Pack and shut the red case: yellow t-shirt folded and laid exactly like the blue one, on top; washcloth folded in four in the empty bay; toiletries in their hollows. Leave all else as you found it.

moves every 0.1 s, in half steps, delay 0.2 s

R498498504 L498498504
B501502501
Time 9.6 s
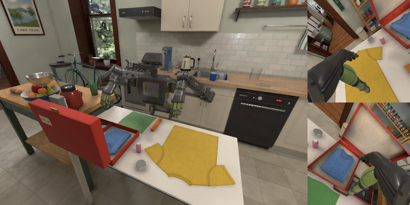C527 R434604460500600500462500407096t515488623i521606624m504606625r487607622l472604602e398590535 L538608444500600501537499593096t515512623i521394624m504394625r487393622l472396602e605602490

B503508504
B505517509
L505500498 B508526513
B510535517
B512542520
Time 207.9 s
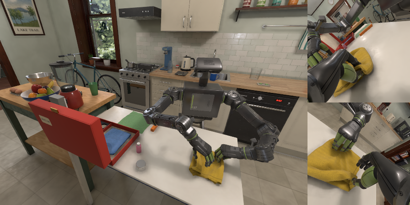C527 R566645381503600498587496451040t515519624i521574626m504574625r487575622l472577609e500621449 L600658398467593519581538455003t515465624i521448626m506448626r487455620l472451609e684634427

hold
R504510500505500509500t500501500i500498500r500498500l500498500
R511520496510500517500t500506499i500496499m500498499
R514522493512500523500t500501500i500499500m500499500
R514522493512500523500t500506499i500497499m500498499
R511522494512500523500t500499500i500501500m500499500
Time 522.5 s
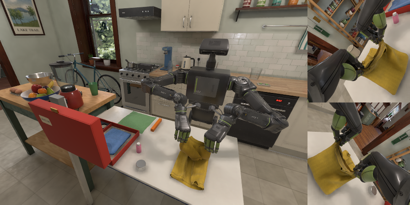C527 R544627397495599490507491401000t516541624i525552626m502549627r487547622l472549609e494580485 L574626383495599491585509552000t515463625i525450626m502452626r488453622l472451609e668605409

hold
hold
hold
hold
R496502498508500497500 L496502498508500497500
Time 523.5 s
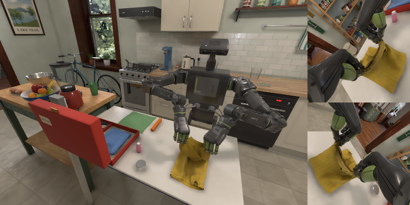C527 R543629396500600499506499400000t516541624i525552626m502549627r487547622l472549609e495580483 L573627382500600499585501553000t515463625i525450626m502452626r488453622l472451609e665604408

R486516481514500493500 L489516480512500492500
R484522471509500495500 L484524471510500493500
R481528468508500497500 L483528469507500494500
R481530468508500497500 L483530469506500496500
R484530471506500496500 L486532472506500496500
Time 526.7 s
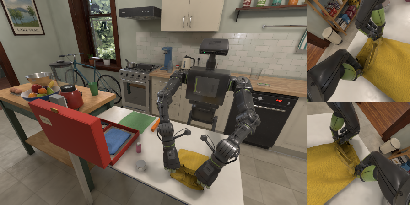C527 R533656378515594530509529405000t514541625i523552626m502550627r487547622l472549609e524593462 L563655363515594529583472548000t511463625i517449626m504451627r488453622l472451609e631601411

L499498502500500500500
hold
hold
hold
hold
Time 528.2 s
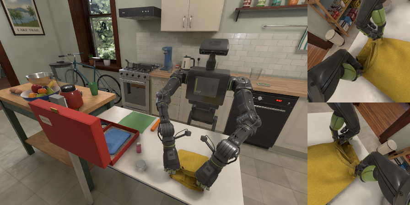C527 R532657377512596524508523403000t514541624i523554627m503553627r487552622l471554610e521594463 L562656362512596523584478550000t512464625i520449626m504449626r487448622l472447609e634603411

R502496501483500508500t500491501i499508499m501508499r501505499l501506499 L498498504481500509500i501491499m500493500r501494500l501494499
R502496501481500509500i499502499m500503499 L499496502483500510500t500503500i500497499l501497499e530512500
R502496501481500509500 L499496502483500510500m500501500
R502496501481500509500 L497496501483500510500t500499500
R502498501483500508500i500499500 L497498501483500510500
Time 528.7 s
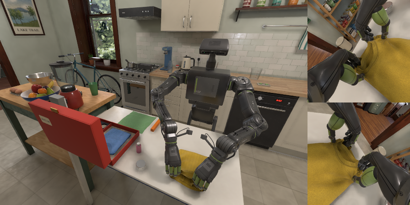C527 R532657376503600507507506400027t515526625i521568625m504568625r488567622l472570609e511593469 L562656361504600507585493552027t515474624i521433625m504432626r488433622l472431609e644609410

R499498493486500507500 L493496495486500507500
R496496485489500506500 L490498489489502504500
R495496481491500505500 L488496484491500505500
R495498481492500503500 L488496484491500505500
R497496481492500503500 L489496486491500505500
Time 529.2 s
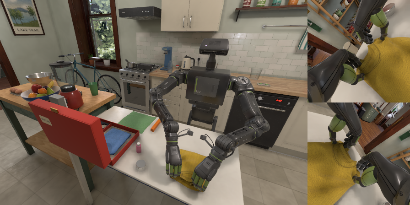C527 R531657373496600493507493400026t515526625i521567625m504567625r488568622l473570609e508593472 L559656358497600493585506552026t515474624i521433625m504432625r488432622l472430609e648611411

R495496482491502505500 L489496486491500505500
R495496482491502505500 L489496486491500505500
R496498485492500503500 L489496486492500503500
R497496492495500502500 L492496492495500502500
hold
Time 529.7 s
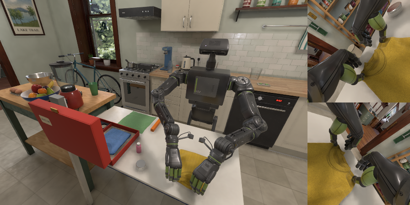C527 R529657366493599486507486401026t515526625i521567625m504567625r488568622l473570609e511594469 L556655353493599486585514552026t515474624i521433625m504432625r488432622l472430609e645611412

R501496503
hold
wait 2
R500498500 L499498502
hold
R500498500
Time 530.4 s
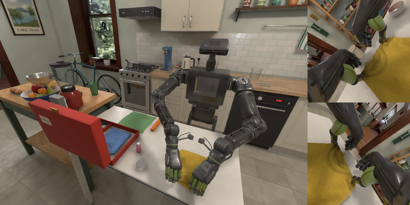C527 R529656366492598485507485401026t515526625i521567625m504567625r488568622l473570609e512595469 L555655352492598484585515551026t515474624i521433625m504432625r488432622l472430609e644611412

hold
hold
hold
R500484504t500493500i500508500m500508500r500508499l500508500 L502484501t500508500i500492500m500492500r500492500l500492500
R498470505 L504470500
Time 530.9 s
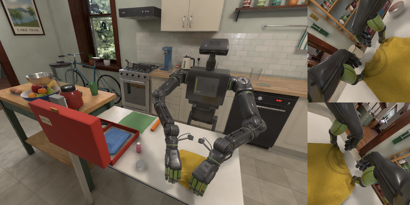C527 R529657365492598485507485401026t515526625i521567625m504567625r488568622l473570609e513595469 L555655352492598484584515551026t515474624i521433625m504432625r488432622l472430609e644611412

R497464507 L504464500
R497468507500498500500 L506468501500502500500
R496476514500486500500 L511474505502514501500
R499484522501474498500 L517484512504526502500
R498490525502468496500 L520492513504530502500
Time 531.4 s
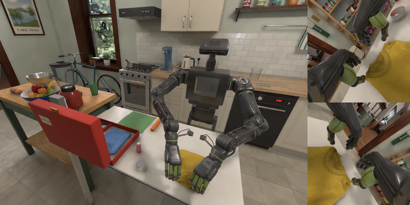C527 R528650366493598484509485402041t515519625i521575625m504575625r488576621l472578609e510592470 L556648352492598485586515550042t515481624i521425625m504425625r488424622l472423609e645609411

R498490525502468496500 L520494513504532500500
R498490525499468497500 L519492512504532500500
R500490524499466497500 L519490512504532502500
R498492525501466498500 L520492513504532502500
R498490525501468498500 L520492513502534501500
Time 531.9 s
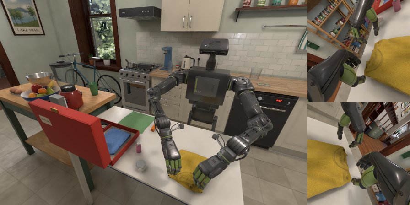C527 R528648372500599484536485408041t515519625i521575625m504575625r488576621l472578609e505593475 L561646355487599491596514524042t515481624i521425625m504425625r488424622l472423609e649608409

R498490525502468496500 L518490514502534501500
R499492523502468496500 L518490514504532500500
R500490524501466498500 L519492512504532500500
R500490524501466498500e512496488 L519492512504532502500
R500492524501468498500 L520492515504532502500
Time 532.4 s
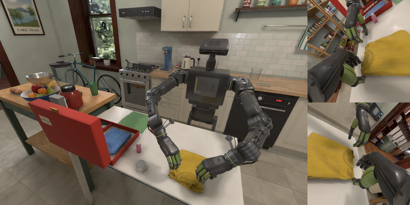C527 R528646378508599487562485423041t515519625i521575625m504575625r488576621l472578609e504596476 L566644359485599499599515494042t515481624i521425625m504425625r488424622l472423609e648606409

R500490524499468497500 L520490515503532499500
R500490524502468496500 L518490514503534499500
R499492523502470496500 L515492515504532500500
R500494515501480498500 L510494511502518501500
L506496507500506500500
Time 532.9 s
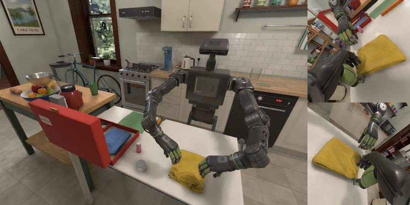C527 R528644384515599491582483445041t515519625i521575625m504575625r488576621l472578609e507596473 L570643362484599507592517464042t515481624i521425625m504425625r488424622l472423609e642601408

hold
hold
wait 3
L500496504
hold
hold
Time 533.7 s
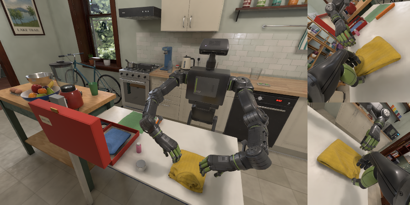C527 R528644385516598492585483450041t515519625i521575625m504575625r488576621l472578609e509595472 L571642363485598508590517459042t515481624i521425625m504425625r488424622l472423609e640599408

hold
R501496503
Re502500496 L503496503e499500497
Re499506497 Le502506496
R502496505e498514499 L503496503e500512496
Re499516497 Le499514497
Re499518497 Le497518497
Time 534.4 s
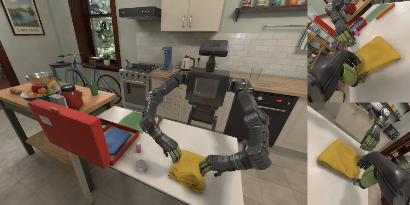C527 R528644385516598492585483450041t515519625i521575625m504575625r488576621l472578609e508596472 L571642363485598508590517459042t515481624i521425625m504425625r488424622l472423609e641600407

Re499520497 Le497520497
Re500520496 Le497520497
Re500518496 Le495518496
R500498504e502518496 Le495516498
Re502516496 Le495514498
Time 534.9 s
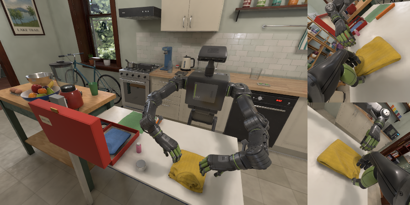C527 R528643385516598492585483450041t515519625i521575625m504575625r488576621l472578609e507601472 L571642363485599508590517459042t515481624i521425625m504425625r488424622l472423609e642606406

R501498503e502512495 L499498502e494510499
Re504508495 Le493506501
hold
hold
hold
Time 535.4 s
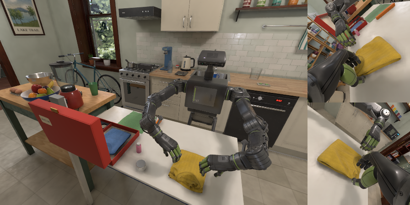C527 R528643385516598492585482450041t515519625i521575625m504575625r488576621l472578609e506605472 L571642363485599508590517459042t515481624i521425625m504424625r488424622l472423609e642610405

hold
hold
R510516502t500497500i500502500m500502500r500502500l500502500 L499512508502498501500t500502500i500498500m500498500r500498500l500498500
R518532499498502499500 L494528513502496501500
R520538498 L494536515501496503500l500498500
R520536500499502497500 L494534513
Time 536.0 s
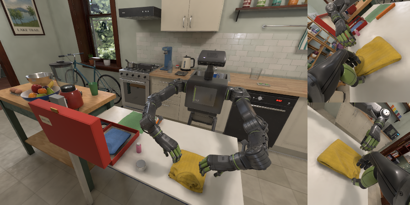C527 R528645385516598492585483450042t515518625i521576625m504576625r488576621l472578609e506605472 L571643363484598508590518460043t515482624i521424625m504424625r488424622l472422609e642611406

R520534498501504498500 L494532513502496501500
R518534499 L492530514
R511526500 L496524509
R504518502498500499500 L499516506
R501512503 L500512504
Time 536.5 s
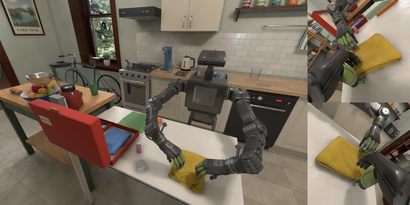C527 R534655384517598492583482448046t515516625i521577625m504577625r488578621l472579609e507612472 L569653366483598509591519463046t515483624i521423625m504423625r488423622l472420609e644618407

R501512503 L501512503
R501512503 L501512503
R501512503 L501512503
R501512503 L501512503
R501510503 L501512503
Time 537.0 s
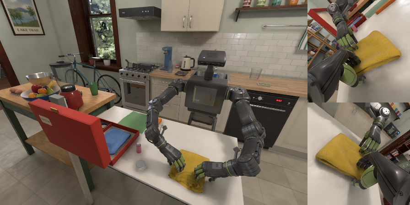C527 R534660384517598491583481448046t515516625i521577625m504577625r488578621l472579609e508614472 L569657366483598509591519463046t515483624i521423625m504423625r488423622l472420609e644620408

R501506503
L501506503
hold
Lt500501501
Rt500506500i500495500m500495500r500496500l500495500 Lt500496501i500504501m500505500r500505500l500505500
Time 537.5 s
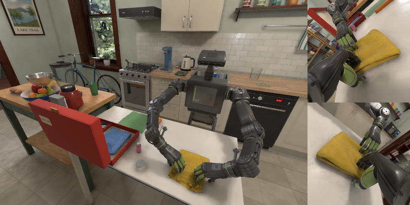C527 R534661384517598491583481448046t515516625i521577625m504577625r488578621l472579609e509615472 L569659366483598509591519463046t515483624i521423625m504422625r488423622l472420609e643621408

L501504503t500495500
R502504501i500495500m500495500r500496500l500495500 L498504504501500503500t500495500i500505500m500505500r500505500l500505500
R504504500499500497500t500505500i500495500m500495500r500496500l500495500 L496504505t500495500i500506500m500505500r500505500l500505500
R507502499497500497500t500505500i500495500m500495500r500496500l500495500 L496504505501500503500t500496500i500506500m500505500r500505500l500505500
R506502501498500495500t500505500i500495500m500495500r500496500l500495500 L496504505502500505500t500496500i500506500m500505500r500506500l500505500
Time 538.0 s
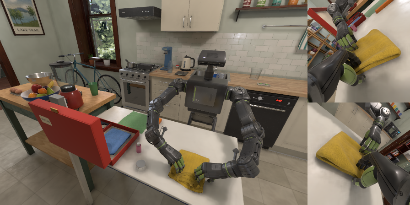C527 R534661384517598491583481448036t515521625i521572625m504572625r488573621l472574609e509615472 L568659366482598509591520463037t515479624i521427626m504427625r488428622l472426609e643621408

R504502500498500495500t500505500i500495500m500495500r500496500l500495500 L496504505502500505500t500495500i500507500m500505500r500506500l501505500
R504502500498500495500t500505500i500495500m500495500r500496500l500495500 L496504505502500505500i500507500m500505500r500506500l501505500
R504502500498500495500t500505500i500494500m500495500r500496500l500495500 L495504507504500506500t500496500i500507500m500505500r500506500l500505500
R504502500496500494500t500505500i500494500m500494500r500496500l500495500 L496504505504500506500t499495500i500508499m500506500r500506500l500505500
R504502500496500494500t500505500i500494500m500494500r500496500l500495500 L496506505504500506500i500508499m500506500r500506500l500505500
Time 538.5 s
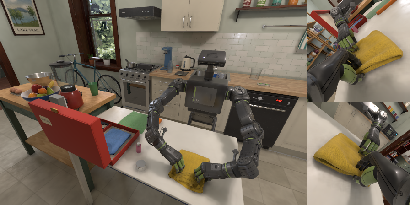C527 R536662383521597489582476449021t515528625i521565626m504565626r488567621l472566609e510616472 L567659367479597511590524463023t516473624i521437626m504435626r488437622l473434609e643621408

R504502500495502491500t500505500i500493500m500494500r500496500l500495500 L496506505505500509500t499496500i500507500m500506500r500506500l500505500
R504502500495502491500t500506499i500493499m500494499r500496500l500495500 L498506505505500509500t500496500i500506500m500506500r500506499l500505500
R503504499494500489500t500506499i500492499m500493499r500496500l501495500 L498506505506500511500t500495500i500507499m500506499r500506499l500505500
R503504499493500486500t500506499i500493499m500493499r500496500l501495500 L498506505507500514500t500495500i500508498m500506499r500506500l500506500
R502504501490500483500t500504499i500493499r500496500l500495500 L498508505510500517500t500494500m500506499r500505500l500506500
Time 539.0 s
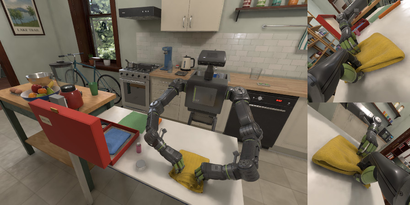C527 R537662382528595485580468449008t515534625i521557626m504558626r488561621l472558609e510619472 L565659368471595514588532465009t515467624i521445626m504443626r488446622l472442609e642623409

R502506501489500480500t500501499i500492498m501493499r500496500l500495500 L498510505512500518500t500499500i500505499m500506500r500505500l500506500
R502506501493500486500i499497499m501493499r500496500l500495500 L496512505510500513500i500502499m500506499
R504508500499500493500i499498499m500493499r500496500 L495514507504500506500t500497499i499504499
Rt501519494i499489496m500495497r500492500 Lt502479493i498512495m501505496
Rt504534485i498480491m501491494 Lt504463483i497521490m501509494
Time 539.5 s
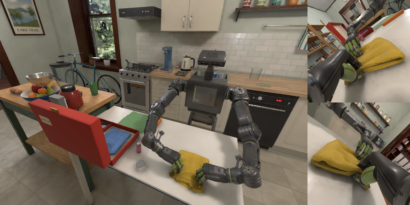C527 R538661381541589478575454452005t515533625i521554626m504552627r488555621l472550609e512623473 L564658368458588521582547468004t515467625i522447626m503449626r487453622l472450610e640624410

R502508501500500500500t506545474i497473486m502488491 Lt507453473i497528485m501513492
hold
hold
Rt507544475i496472486m504487493 Lr500501499
hold
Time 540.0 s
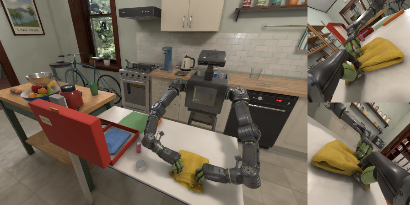C527 R539662381542588478574453452001t515536624i522553626m501552625r488548622l472549609e512623472 L564659368458588521582547468002t516463625i522446626m509448626r487452622l472451609e640625410

Rm504486493
Rt507544474i496470485m504485493
hold
hold
Rt506545474m502484492
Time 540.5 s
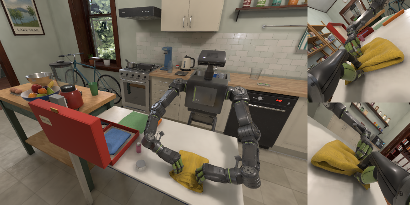C527 R539662381542588478574453452001t515536624i522553627m503552626r488548622l472549609e512623472 L564659368458588521582547468001t516463624i522446627m509447626r487452622l472451609e640625410

hold
R500500504499500502500 L502504505498500499500
R501490507494500504500e479500517 L503494508495500502500
R502482510490500507500t507546473 L505484509491500505500
R503476512489500506500r500499500 L505478509489500506500
R505474513489500504500 L505474509489500506500
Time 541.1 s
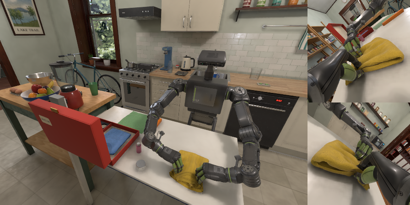C527 R539661381540588476575453454001t515536624i522553626m502551626r488548622l472549609e510623474 L564658368457588519582547466001t516463624i522446627m509447626r487452622l472451609e642627410

R504474511489500504500 L505474509490500507500e527502499
R503474508489500506500 L505474509490500507500
R502474510490500507500 L506474507490500507500
R504474511491500505500 L505476509490500507500
R505474513489500504500 L505476513491500505500
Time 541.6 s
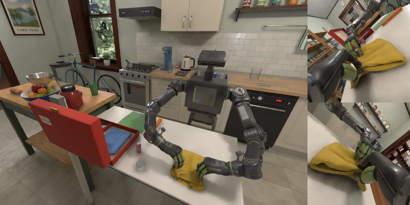C527 R539654383535587467578453458001t515536624i522553626m502551627r488548622l472549609e504624480 L565652370452587510579548462001t516463624i522446626m509447626r487452622l472451609e651629411

R507476514489500504500 L507474514489500504500
R507476514489500504500 L508474512489500506500
R507474514489500504500 L508474512490500507500
R507474514491500505500 L507474514491500505500
R507474514491500505500 L505474513491500505500
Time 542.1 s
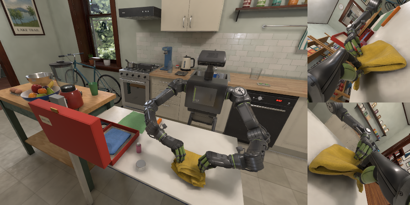C527 R541648385532585459580452463001t515536624i522553626m502551627r488548622l472549609e499623485 L566646372448585502577548457001t516463624i522446626m509447626r487452622l472451609e657631411

R505476513489500506500 L505476513490500507500
R506476516489500504500 L507476514490500507500
R506476516491500505500e487492514 L507476514489500504500
R506480511494498504500e492492509 L506480511492500503500
Re497494503
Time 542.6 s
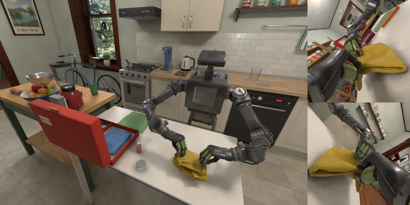C527 R542642388527583451582453467001t515536624i522553626m502551627r488548622l472549609e496623490 L568640375444582494574548453001t516463624i522446627m509447626r487452622l472451609e663633412

hold
R501500503500500500500
hold
R501498503
hold
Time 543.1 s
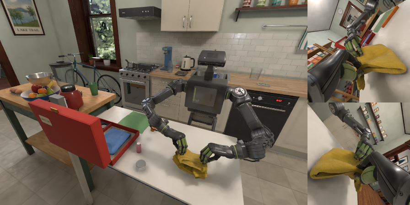C527 R542640389527582449583453468001t515536624i522553626m502551627r488548622l472549609e494621491 L568638376443582492574547452001t516463624i522446627m509447626r487452622l472451609e664633413

hold
L501498498
hold
hold
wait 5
R503488508495500502500 L505488509495500502500
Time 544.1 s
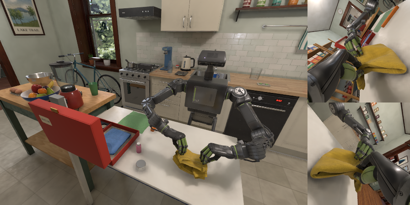C527 R542640389527582449583454468001t515536624i522553626m502551627r488548622l472549609e494621491 L568638376443582492574547452001t516463624i522446627m509447626r487452622l472451609e664633413

R506478516491502505500 L509476515492500503500
R506472520490502507500 L511472516489500504500
R507472518490500507500 L509472515489500504500
R508474517490500507500 L509472515489498504500
R505474518492500508500 L511472516489498504500
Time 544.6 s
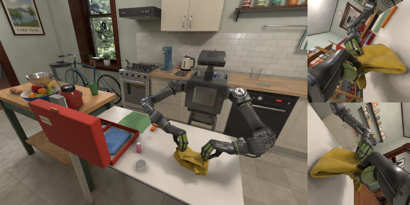C527 R543636392523580444584455470001t516536624i522553626m502551626r488548622l472549609e492620494 L569634378441580487573546449001t517463624i522446627m509447626r487452622l472451609e667633413

R507472518491500505500 L510474517489500504500
R507472518491502505500 L510474517489500504500
R507474518491502505500 L508472517489500504500
R507474518490500507500 L509472515491500505500
R507474518490500507500 L509474515491500505500
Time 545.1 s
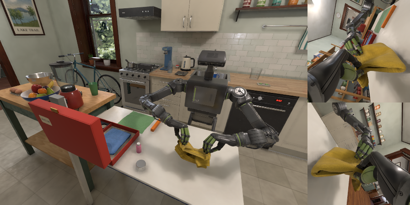C527 R545629396518576438586457473001t516536624i522553626m502551626r488548622l472549609e489618498 L572627382439576479572543445001t517463624i522446627m509447626r487452622l472451609e672632414

R506476516491500505500 L509476515490500502500e517492501
R504484511 L507482510493500501500e513490499
R502492505499500502500
hold
hold
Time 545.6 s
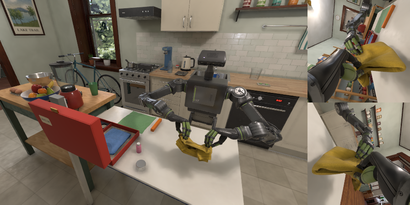C527 R546624399515573433588459476001t516536624i522553626m502551626r488548622l472549609e487615501 L574622384437573473571541442001t517463624i522446627m509447626r487452622l472451609e676631414

L501498503
hold
R501496503 L501496503
R501484503e498482499 L501484503e500488500
R502468501e498466499 L501468503e500472500
